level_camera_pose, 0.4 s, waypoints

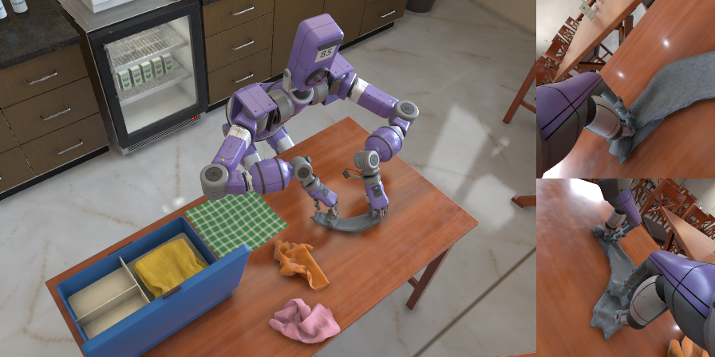R 253 1425 1051, 1 100 0, 93 -1 -37, 26, tips 15 26 124, 21 67 125, 4 67 125, -13 68 122. L 445 1464 1063, 14 99 2, -36 3 93, 0, tips 15 -38 126, 22 -51 126, 5 -51 126, -13 -47 122. Base. Camera 1486, 3 77 64, 100 -3 0
R563856513501600500593499463026t500500500i500500500m500500500r500500500 L611866516514599502464503593000t500500500i500500500m500500500r500500500 B500500500

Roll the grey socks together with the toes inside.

R561858514503600498593497463026i500501500m500499500 Lt501483494i498510496m500505497
